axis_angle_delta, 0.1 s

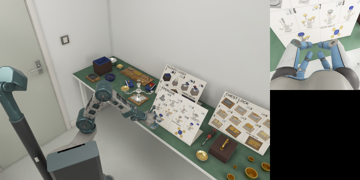R 144 -596 925, 12 -74 -66, -77 35 -53, 30, tips 0 -25 158, 25 0 157, 0 24 158, -24 0 157. Base. Camera -720 -69 2001, 73 -30 -62, -37 -93 0

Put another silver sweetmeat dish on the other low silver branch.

position: -5.7 -2.0 -0.6; rotation: -0.12 0.05 -0.99 5.3; gripper: 3.0; thumb: 0.0 0.0 0.0; index: 0.0 0.0 0.0; middle: 0.0 0.0 0.0; ring: 0.0 0.0 0.0
base: 0.0 0.0 0.0
